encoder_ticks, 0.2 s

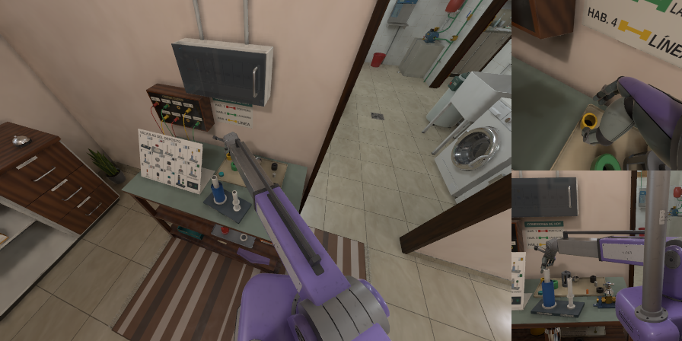R joints -27 83 293 -13 -42 51, 861 416 108, 8 35 -93, 98 -18 1, 56, tips 15 12 122, 24 83 123, 6 83 123, -9 31 78, -19 32 71. Torso joints 661. Base. Head 4 49. Camera 35 178 863, 65 4 -76, 7 -100 0
1739,2990,293,1903,1575,2627,56,15,12,122,24,83,123,6,83,123,-9,31,78,-19,32,71,661,0,0,2048,2092,2606

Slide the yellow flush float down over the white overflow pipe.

1743,2974,315,1887,1573,2646,56,15,12,122,24,82,123,6,83,123,-9,31,78,-18,32,71,661,0,0,2048,2092,2606
